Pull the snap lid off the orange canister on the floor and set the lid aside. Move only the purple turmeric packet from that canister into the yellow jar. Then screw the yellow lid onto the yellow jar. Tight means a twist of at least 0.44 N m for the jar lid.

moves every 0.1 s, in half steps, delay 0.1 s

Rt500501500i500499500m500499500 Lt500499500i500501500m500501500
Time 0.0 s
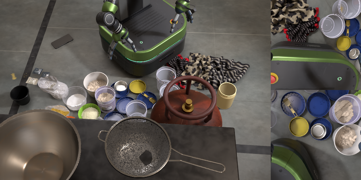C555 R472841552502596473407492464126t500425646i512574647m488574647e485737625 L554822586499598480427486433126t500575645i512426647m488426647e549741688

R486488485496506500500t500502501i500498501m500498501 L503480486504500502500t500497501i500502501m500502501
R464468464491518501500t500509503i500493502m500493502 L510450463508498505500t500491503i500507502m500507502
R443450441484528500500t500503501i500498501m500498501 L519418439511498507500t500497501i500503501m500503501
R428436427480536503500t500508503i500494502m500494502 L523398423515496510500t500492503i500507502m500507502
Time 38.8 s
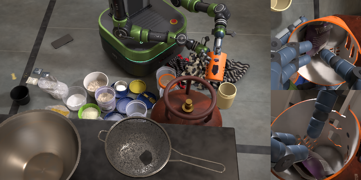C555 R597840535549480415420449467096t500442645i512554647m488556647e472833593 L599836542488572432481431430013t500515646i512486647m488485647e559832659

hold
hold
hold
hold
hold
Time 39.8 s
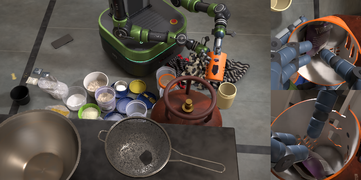C555 R597840535549480415420449467096t500442645i512554647m488556647e472833593 L599836542488572432481431430013t500515646i512486647m488485647e559832659

hold
hold
hold
hold
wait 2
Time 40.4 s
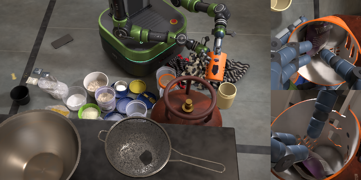C555 R597840535549480415420449467096t500442645i512554647m488556647e472833593 L599836542488572432481431430013t500515646i512486647m488485647e559832659

hold
hold
hold
hold
hold
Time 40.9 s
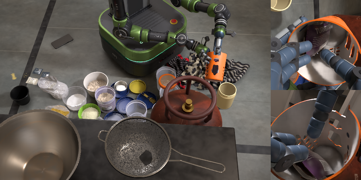C555 R597840535549480415420449467096t500442645i512554647m488556647e472833593 L599836542488572432481431430013t500515646i512486647m488485647e559832659

hold
hold
hold
hold
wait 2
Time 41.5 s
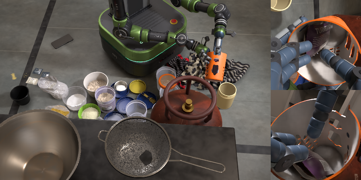C555 R597840535549480415420449467096t500442645i512554647m488556647e472833593 L599836542488572432481431430013t500515646i512486647m488485647e559832659

hold
hold
hold
hold
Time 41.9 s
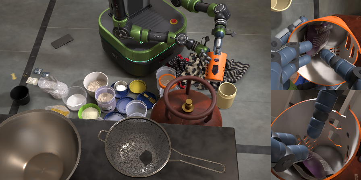C555 R597840535549480415420449467096t500442645i512554647m488556647e472833593 L599836542488572432481431430013t500515646i512486647m488485647e559832659

hold
hold
hold
hold
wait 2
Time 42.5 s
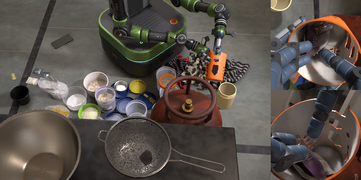C555 R597840535549480415420449467096t500442645i512554647m488556647e472833593 L599836542488572432481431430013t500515646i512486647m488485647e559832659

hold
hold
hold
hold
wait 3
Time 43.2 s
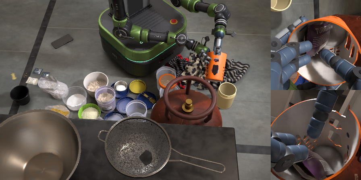C555 R597840535549480415420449467096t500442645i512554647m488556647e472833593 L599836542488572432481431430013t500515646i512486647m488485647e559832659

hold
hold
hold
R499490498495502503500 L500494500494502501500
R498482497487506506500 L500486500487504506500
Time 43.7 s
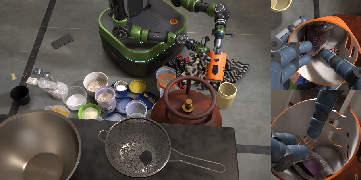C555 R597840535549480415420449467096t500442645i512554647m488556647e472833593 L599836542488572432481431430013t500515646i512486647m488485647e559832659

R496470498477508509500 L500478500479508508500
R495462496471512510500 L500470500471510510500
R493452497466514514500 L500466500466512514500
R493448497463516516500 L500462500463514516500
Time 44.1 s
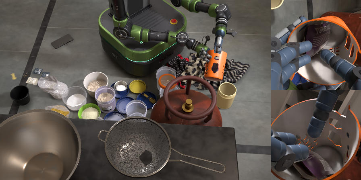C555 R596836534546474415422443474096t500442645i512554647m488556647e472833593 L599833542484565426482424438013t500515646i512486647m488485647e559832659

R493444497461516517500 L500460500461516517500
R493444497458516516500 L499458498458516516500
R493442497458516516500 L502458499458516516500
R493444497458516516500 L501456497458516516500
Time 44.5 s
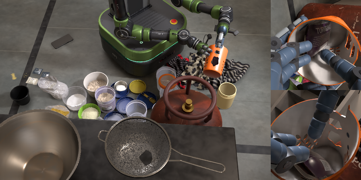C555 R595827533542459419427432496096t500442645i512554647m488556647e474833593 L598826542471544415485410458013t500515646i512486647m488485647e560832658

R495444499460516515500 L502458499460514515500
R496448500464514515500 L500462500463514516500
R496456500470512511500 L500470500470512511500
R496466500477508509500 L500476500477508509500
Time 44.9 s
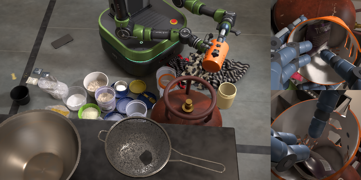C555 R595818533540446426433427516096t500442645i512554647m488556647e476833592 L598819541461523411491403479013t500515646i512486647m488485647e563832656

L500484500485504507500
R498488501492504502500
hold
hold
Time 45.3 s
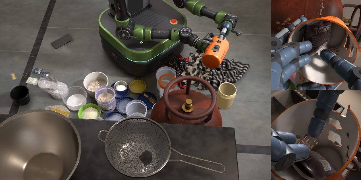C555 R594815533539442429436427524096t500442645i512554647m488556647e476833592 L599817541458514410494401487013t500515646i512486647m488485647e563832655

hold
hold
hold
hold
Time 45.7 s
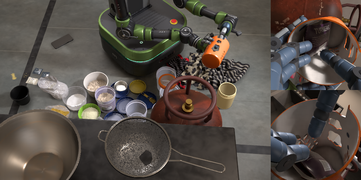C555 R594815534539442429436427525096t500442645i512554647m488556647e476833592 L598817541458514410494401488013t500515646i512486647m488485647e563832655

L497498499
hold
hold
L498500501
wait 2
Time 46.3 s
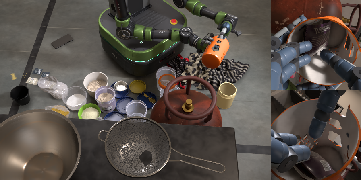C555 R594815534539442429436427525096t500442645i512554647m488556647e476833592 L598817541458514410494401488013t500515646i512486647m488485647e563832655

hold
hold
hold
hold
hold
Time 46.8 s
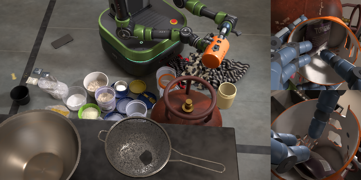C555 R594815534539442429436427525096t500442645i512554647m488556647e476833592 L598817541458514410494401487013t500515646i512486647m488485647e563832655

hold
hold
hold
hold
hold
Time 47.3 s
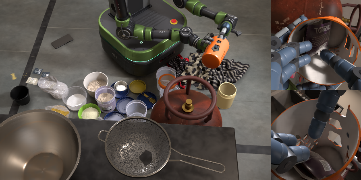C555 R594815534539442429436427525096t500442645i512554647m488556647e476833592 L598817541458514410494401487013t500515646i512486647m488485647e563832655

hold
hold
hold
hold
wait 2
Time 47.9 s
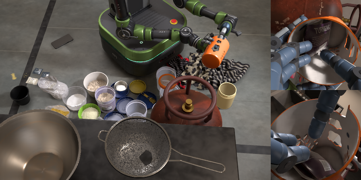C555 R594815534539442429436427525096t500442645i512554647m488556647e476833592 L598817541458514410494401487013t500515646i512486647m488485647e563832655

hold
hold
hold
hold
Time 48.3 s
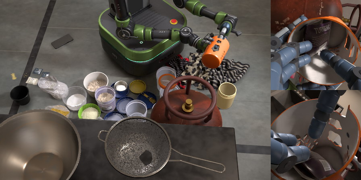C555 R594815534539442429436427525096t500442645i512554647m488556647e476833592 L598817541458514410494401487013t500515646i512486647m488485647e563832655

hold
hold
hold
hold
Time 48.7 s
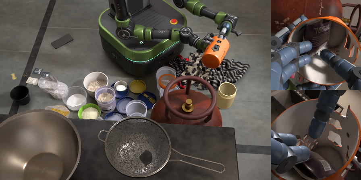C555 R594815534539442429436427525096t500442645i512554647m488556647e476833592 L598817541458514410494401487013t500515646i512486647m488485647e563832655

hold
hold
hold
hold
hold
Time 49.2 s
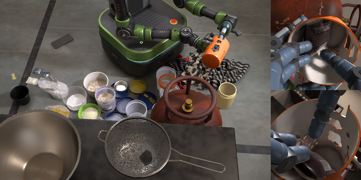C555 R594815534539442429436427525096t500442645i512554647m488556647e476833592 L598817541458514410494401487013t500515646i512486647m488485647e563832655

hold
hold
hold
hold
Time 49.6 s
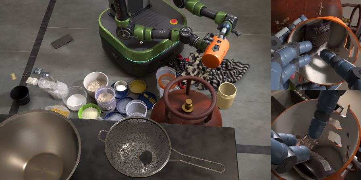C555 R594815534539442429436427525096t500442645i512554647m488556647e476833592 L598817541458514410494401487013t500515646i512486647m488485647e563832655

hold
hold
hold
hold
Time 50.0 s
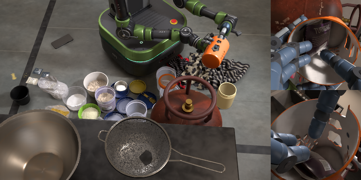C555 R594815534539442429436427525096t500442645i512554647m488556647e476833592 L598817541458514410494401487013t500515646i512486647m488485647e563832655

hold
hold
hold
hold
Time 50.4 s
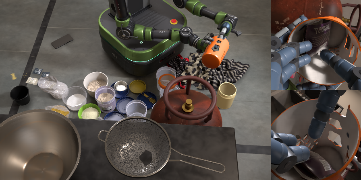C555 R594815534539442429436427525096t500442645i512554647m488556647e476833592 L598817541458514410494401487013t500515646i512486647m488485647e563832655

hold
hold
hold
hold
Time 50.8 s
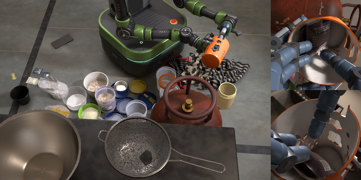C555 R594815534539442429436427525096t500442645i512554647m488556647e476833592 L598817541458514410494401487013t500515646i512486647m488485647e563832655

hold
hold
hold
hold
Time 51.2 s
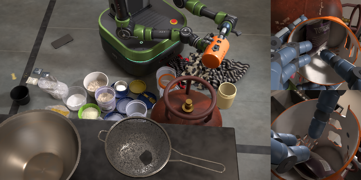C555 R594815534539442429436427525096t500442645i512554647m488556647e476833592 L598817541458514410494401487013t500515646i512486647m488485647e563832655

hold
hold
hold
hold
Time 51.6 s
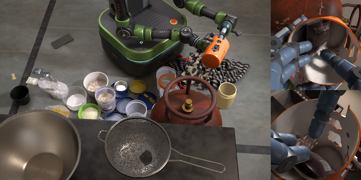C555 R594815534539442429436427525096t500442645i512554647m488556647e476833592 L598817541458514410494401487013t500515646i512486647m488485647e563832655

hold
hold
hold
hold
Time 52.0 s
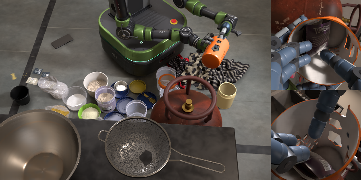C555 R594815534539442429436427525096t500442645i512554647m488556647e476833592 L598817541458514410494401487013t500515646i512486647m488485647e563832655

hold
hold
hold
hold
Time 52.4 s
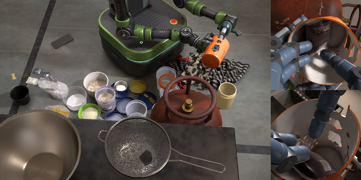C555 R594815534539442429436427525096t500442645i512554647m488556647e476833592 L598817541458514410494401487013t500515646i512486647m488485647e563832655

hold
hold
hold
hold
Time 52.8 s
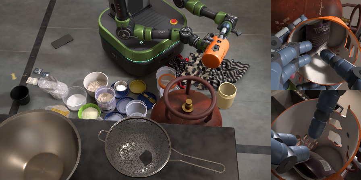C555 R594815534539442429436427525096t500442645i512554647m488556647e476833592 L598817541458514410494401487013t500515646i512486647m488485647e563832655

hold
hold
hold
hold
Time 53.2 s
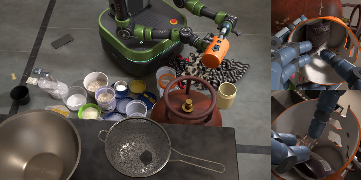C555 R594815534539442429436427525096t500442645i512554647m488556647e476833592 L598817541458514410494401487013t500515646i512486647m488485647e563832655

L495502496507502496500
L495504491512502493500
L493506488514502492500
L494506487515502493500
